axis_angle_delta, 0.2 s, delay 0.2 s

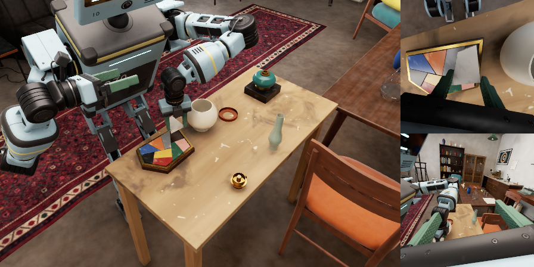R 470 -167 1259, 4 100 -7, 94 -2 34, 110. L 354 54 882, 0 0 -100, 34 94 0, 54. Base. Camera 1126 -442 1725, -56 45 -70, 62 78 0

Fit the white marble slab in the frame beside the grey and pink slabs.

right position: 0.0 0.0 0.0
left position: 0.0 0.1 -4.4; rotation: -0.02 0.02 -1.00 11.5; gripper: 4.4
